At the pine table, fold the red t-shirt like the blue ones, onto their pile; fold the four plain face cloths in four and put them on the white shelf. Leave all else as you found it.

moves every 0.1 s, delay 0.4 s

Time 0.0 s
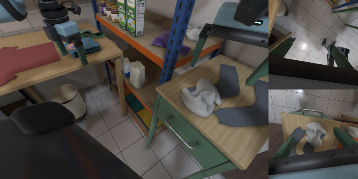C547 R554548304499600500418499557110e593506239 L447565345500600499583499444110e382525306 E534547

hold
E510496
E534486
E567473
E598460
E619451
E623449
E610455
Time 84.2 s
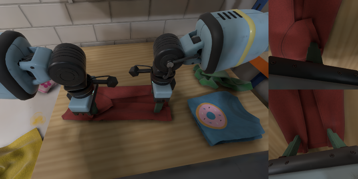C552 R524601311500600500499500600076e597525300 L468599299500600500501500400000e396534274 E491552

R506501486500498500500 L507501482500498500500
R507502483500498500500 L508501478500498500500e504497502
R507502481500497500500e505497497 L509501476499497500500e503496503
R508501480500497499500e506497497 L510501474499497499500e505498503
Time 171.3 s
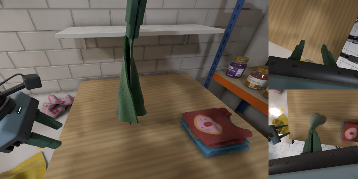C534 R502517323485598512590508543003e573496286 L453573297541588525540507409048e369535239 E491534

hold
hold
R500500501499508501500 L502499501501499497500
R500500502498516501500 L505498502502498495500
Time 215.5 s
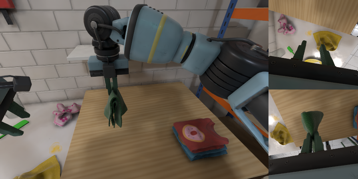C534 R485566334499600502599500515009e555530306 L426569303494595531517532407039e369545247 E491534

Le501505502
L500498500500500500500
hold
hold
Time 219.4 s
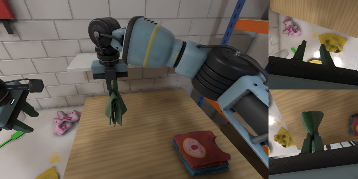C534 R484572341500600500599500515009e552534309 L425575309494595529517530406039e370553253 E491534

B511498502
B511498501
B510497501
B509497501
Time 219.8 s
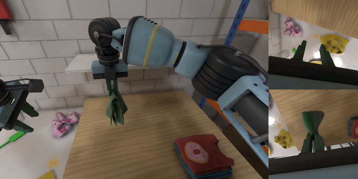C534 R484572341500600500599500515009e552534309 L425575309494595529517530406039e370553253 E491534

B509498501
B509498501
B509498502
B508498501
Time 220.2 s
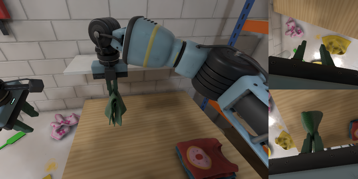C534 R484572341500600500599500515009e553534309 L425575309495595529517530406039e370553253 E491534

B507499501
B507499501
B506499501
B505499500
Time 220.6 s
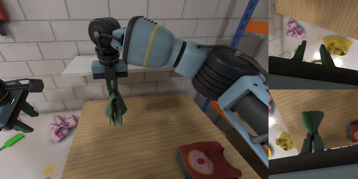C534 R484572341500600500599500515009e552534309 L425575309495595529517530406039e370553253 E491534

B504499500
B503499501
B502499501
B502499500
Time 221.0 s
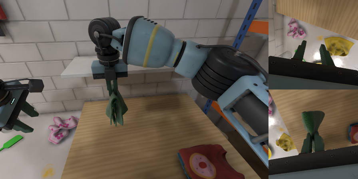C534 R484572341500600500599500515009e552534309 L425575309495595529517530406039e370553253 E491534

hold
hold
hold
hold
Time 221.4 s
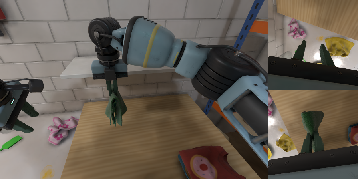C534 R484572341499600500599500515009e552534309 L425575309494595529517530406039e370553253 E491534

hold
hold
hold
hold
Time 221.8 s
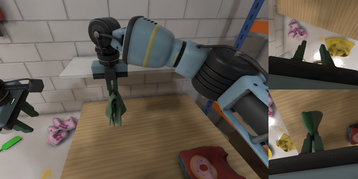C534 R484572341499600500599500515009e552534309 L425575309494595529517530406039e370553253 E491534

hold
hold
hold
hold
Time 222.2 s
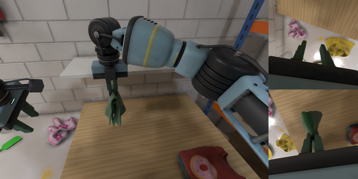C534 R484572341500600500599500515009e552534309 L425575309494595529517530406039e370553253 E491534

hold
hold
hold
hold
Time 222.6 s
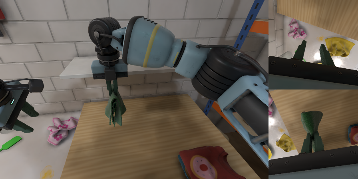C534 R484572341500600500599500515009e552534309 L425575309494595529517530406039e370553253 E491534

hold
hold
hold
hold
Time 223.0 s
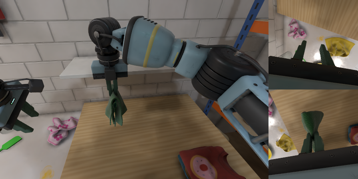C534 R484572341500600500599500515009e552534309 L425575309494595529517530406039e370553253 E491534

hold
hold
hold
hold
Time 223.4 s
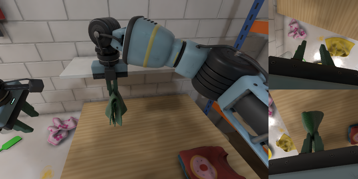C534 R484572341500600500599500515009e552534309 L425575309494595529517530406039e370553253 E491534

hold
hold
hold
hold
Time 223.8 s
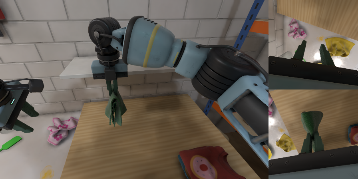C534 R484572341500600500599500515009e552534309 L425575309494595529517530406039e370553253 E491534

hold
hold
hold
R505489498502496500500
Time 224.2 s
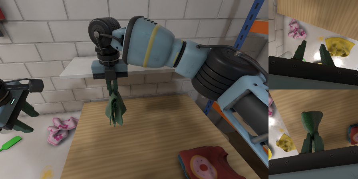C534 R484572341500600500599500515009e552534309 L425575309494595529517530406039e370553253 E491534

R510477497505491500500
R512472497506489499500
R512473497506490499500e514476494
R512473499506489499500e516476493
R514474500506488499500e515483495
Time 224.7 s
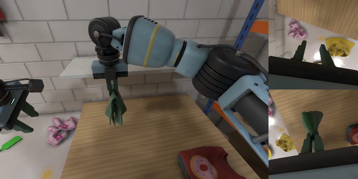C534 R484570340500600501599500517009e553533309 L425575309495595529517530406039e370553253 E491534

R515476501506488499500e516488496
R515474502506488500500e517486495
R516477504507487498500e517483493
R518477506508487497500e517481491
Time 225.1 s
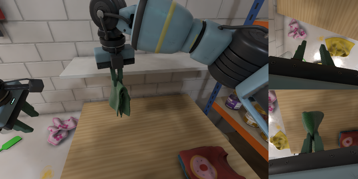C534 R490558339500599511594497533009e560523307 L425575309495595529517530406039e370553253 E491534

R519475508509487496500e518482490
R521479511508486495500
R522477514509485495500
R522475516510485496500
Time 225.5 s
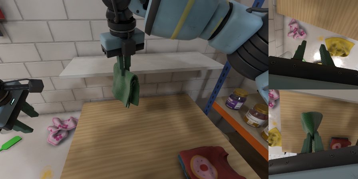C534 R495549340498598519588493547009e567517305 L425575309495596529518530406039e370553253 E491534

R523478518510485495500
R524481519510485495500
R524484521510485495500
R525487523510484495500
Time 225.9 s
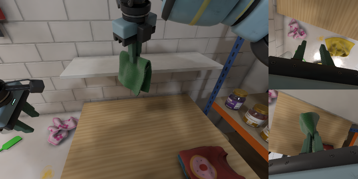C534 R505538345499594533574479564008e574512302 L425575309495595529517530406039e370553253 E491534

R525491524511485493500
R525495526511486492500
R524497529511487492500
R523497533511488492500
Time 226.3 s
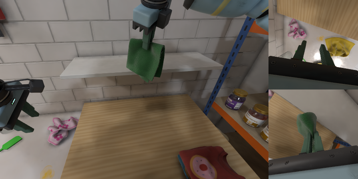C534 R516529354496589546556464575008e583511300 L425575309495595529517530406039e370553253 E491534

R522497536511488491500
R521497536511489491500
R521497535510489492500
R519497534510490493500
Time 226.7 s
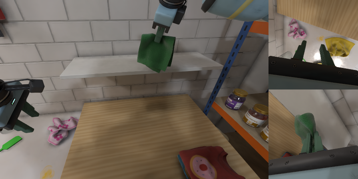C534 R527526365494581558535447577008e591513299 L425575309495595529517530406039e370553253 E491534

R518498533509491493500
R516499530508492494500
R514501528507495496500
R514503527506497497500
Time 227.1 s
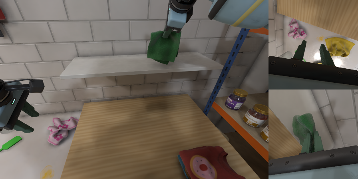C534 R536525380493572569514432572008e596517299 L425575309494595529517530406039e370553253 E491534

R512506526505497497500
R512508525504497497500
R511508525504497497500
R510508523504498497500
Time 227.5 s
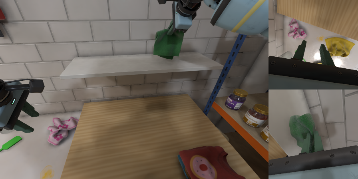C534 R544525394491564576501424565008e597521300 L425575309494595529517530406039e370553253 E491534

R506505514503499498500
R502502504502499499500
R500499500
hold
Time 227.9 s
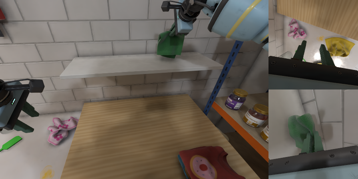C534 R549528405490560579495420560008e595524302 L425575309494595529517530406039e370553253 E491534

hold
hold
hold
hold
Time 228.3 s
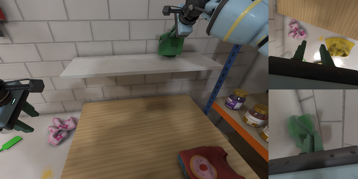C534 R551530409490558581493419558008e594526303 L425575309494595529517530406039e370553253 E491534

hold
hold
hold
hold
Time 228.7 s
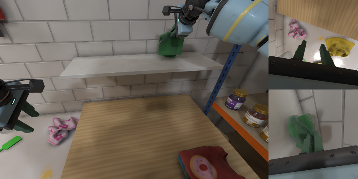C534 R551530409490558581493419558008e594526303 L425575309494595529517530406039e370553253 E491534

hold
hold
hold
R498500510502500500500
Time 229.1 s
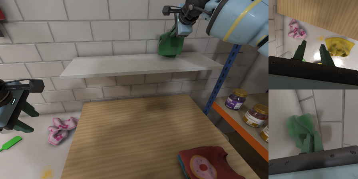C534 R551530409490558581493419558008e594526303 L425575309494595529517530406039e370553253 E491534

R497500520503500500500
R496501523504500500500
R496500520504500501500
R497501516504499501500
R498502511505499500500
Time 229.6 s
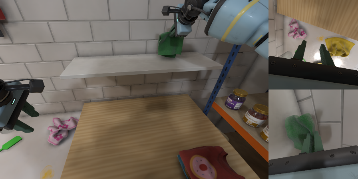C534 R550530412490557582493418556008e593526304 L425575309494595529517530406039e370553253 E491534

R500505506504500500500
R500509501503500500500
R501514495502500500500
R502519489
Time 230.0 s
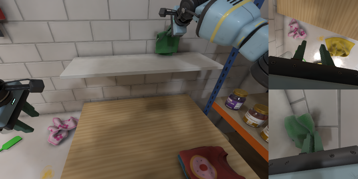C534 R549530419489553584494415552008e585527307 L425575309494595529517530406039e370553253 E491534

R503518485499500500500
R504515482498500500500
R504513480498500500500
R503512479497500500500
